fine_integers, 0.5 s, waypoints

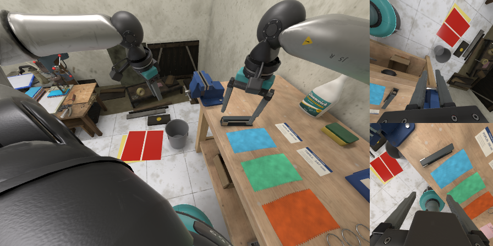R 397 50 970, 0 0 -100, 0 -100 0, 80. L 345 349 954, 24 4 -97, 24 97 10, 21. Camera 74 42 1259, 53 35 -77, 55 -84 0
39745,5026,96977,-31412,-2,4,8000,34460,34878,95356,3662,28773,1099,2069

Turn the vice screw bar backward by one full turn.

39772,5005,96955,-31415,-4,7,8000,38354,36225,93356,7875,24166,3393,0
